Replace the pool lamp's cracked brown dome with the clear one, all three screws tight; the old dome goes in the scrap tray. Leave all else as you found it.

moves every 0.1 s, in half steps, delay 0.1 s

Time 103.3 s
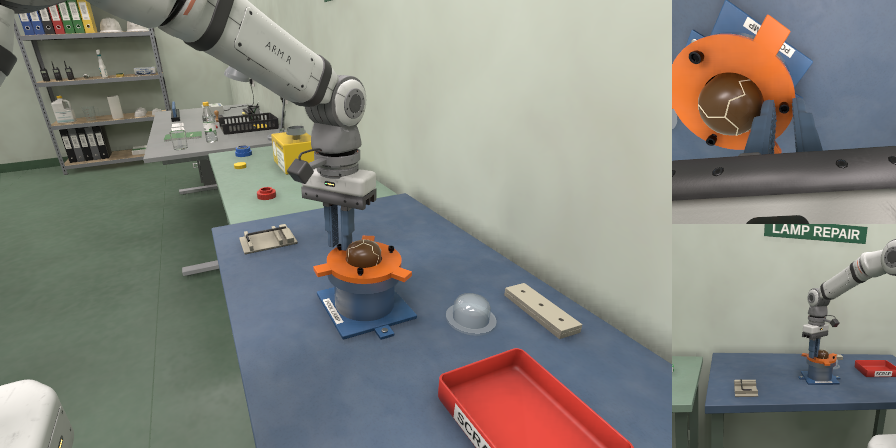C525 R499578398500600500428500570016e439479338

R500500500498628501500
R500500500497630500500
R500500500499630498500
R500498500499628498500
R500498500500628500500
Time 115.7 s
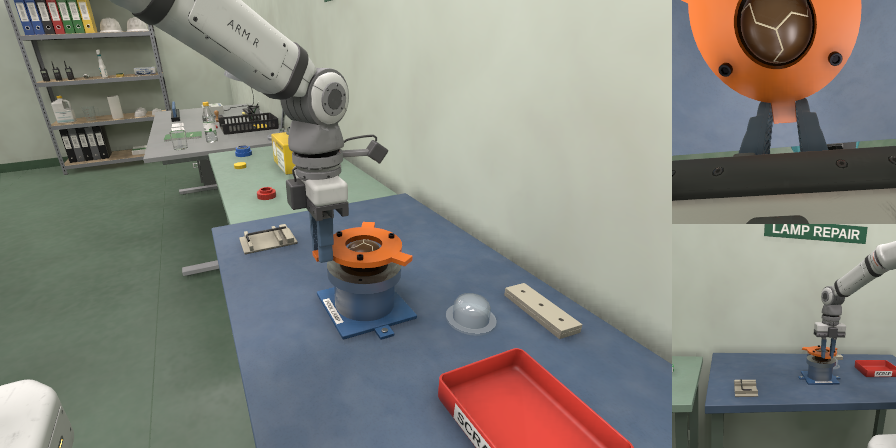C525 R492572384500600499534500406022e431470327

R500446543502490499500
R502468564499488498500
R502488577499490498500
R502500584502490499500
R502504584502490499500
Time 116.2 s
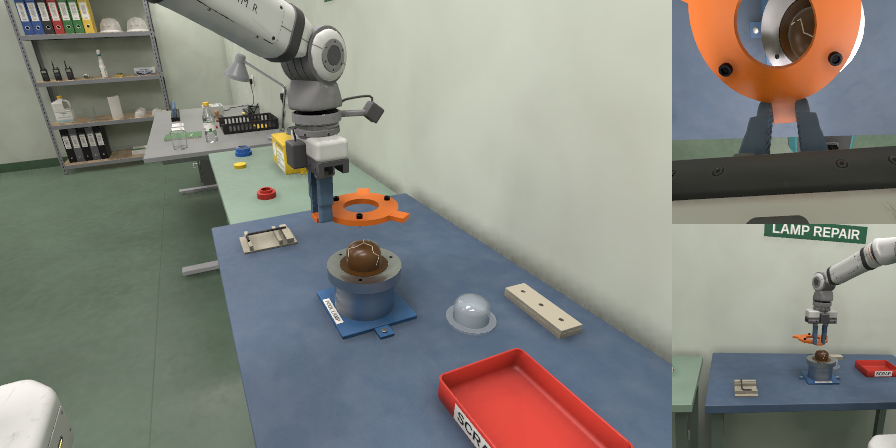C525 R492563398500600499541499409022e432474335

R502516577502490499500
R503532572502490499500
R501548566502490499500
R501554560502490499500
R502558557502490499500
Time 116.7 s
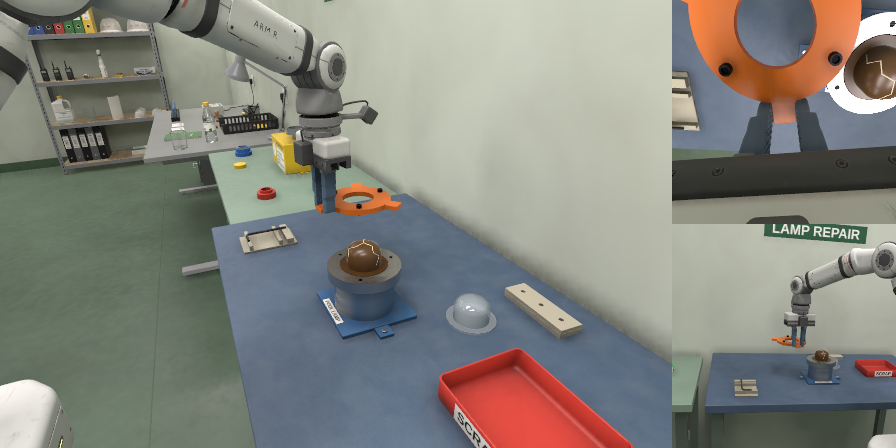C525 R493571416500600499550499413022e437485348

R500558556502490499500
R500558556502490499500
R500558556502490499500
R501562550502490499500
R502566542502492499500
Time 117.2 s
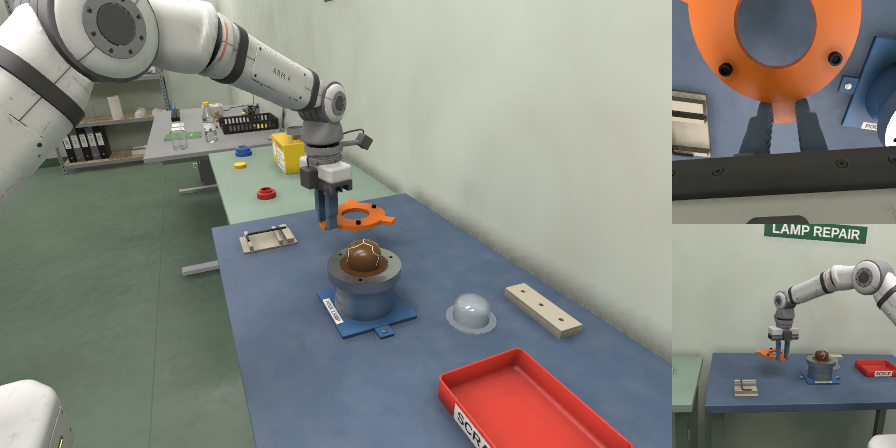C525 R493586431500600500557500418022e442499360

R500564526
R500558510
R500542500
R502526499
R500516500
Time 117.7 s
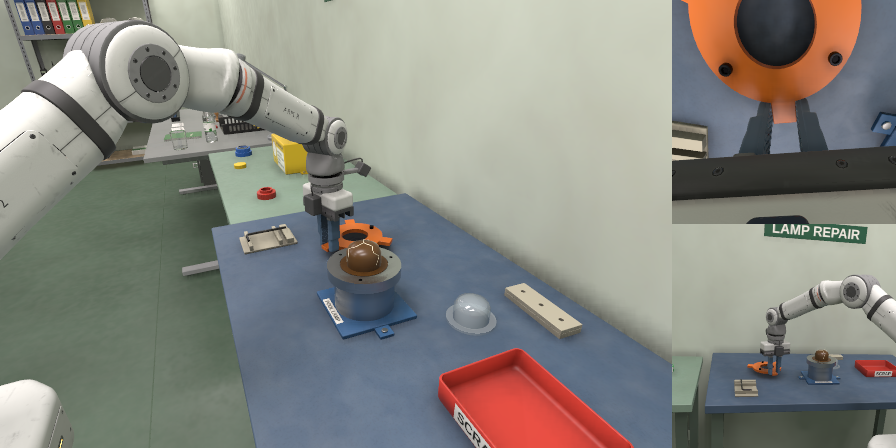C525 R493601435500600500559500420022e444506364

R500512500
R500508500
hold
hold
hold
